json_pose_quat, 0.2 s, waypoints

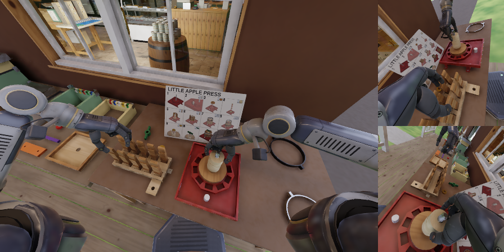R 330 -112 202, -15 8 -99, 44 90 0, 40, tips 15 9 125, 14 83 126, 6 44 65, -10 42 57, -22 41 52. L 354 249 254, -18 -8 -98, -43 90 1, 53, tips 15 -13 125, 24 -80 125, 6 -81 125, -10 -40 66, -22 -39 60. Base. Camera 110 -2 640, 65 -2 -76, -2 -100 0
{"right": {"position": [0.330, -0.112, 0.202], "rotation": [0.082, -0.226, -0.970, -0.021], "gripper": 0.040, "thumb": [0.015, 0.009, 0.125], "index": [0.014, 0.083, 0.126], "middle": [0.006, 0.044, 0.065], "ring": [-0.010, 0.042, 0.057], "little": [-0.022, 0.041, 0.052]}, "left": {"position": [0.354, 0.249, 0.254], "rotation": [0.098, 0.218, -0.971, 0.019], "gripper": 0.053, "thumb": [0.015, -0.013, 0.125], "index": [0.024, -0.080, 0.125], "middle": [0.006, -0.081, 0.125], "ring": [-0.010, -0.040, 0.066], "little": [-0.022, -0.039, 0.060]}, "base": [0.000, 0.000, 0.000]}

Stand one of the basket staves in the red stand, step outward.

{"right": {"position": [0.330, -0.112, 0.214], "gripper": 0.044, "thumb": [0.015, 0.006, 0.125], "index": [0.015, 0.088, 0.126], "middle": [0.006, 0.043, 0.071], "ring": [-0.010, 0.041, 0.061], "little": [-0.021, 0.039, 0.056]}, "left": {"position": [0.358, 0.248, 0.237], "rotation": [0.078, 0.293, -0.953, 0.022], "gripper": 0.036, "thumb": [0.015, -0.022, 0.125], "index": [0.024, -0.073, 0.125], "middle": [0.006, -0.073, 0.125], "little": [-0.021, -0.039, 0.060]}}
